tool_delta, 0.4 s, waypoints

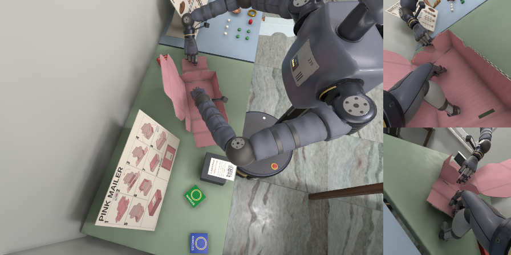R 22 969 827, 3 98 -17, 15 -18 -97, 30, tips 15 16 107, 16 78 108, 6 44 74, -10 40 66, -21 39 60. L 55 959 546, -2 100 1, 11 2 -99, 96, tips 15 10 122, 21 -106 124, 3 -114 124, -12 -107 122, -28 -104 102. Base. Camera 973, 1 92 39, 100 -1 0

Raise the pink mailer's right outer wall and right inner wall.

R498498502500500500499t500500500i500500499m500500501r500501500l499500500 L503505522499502500495t503498501i500500500m500507501 B500500500
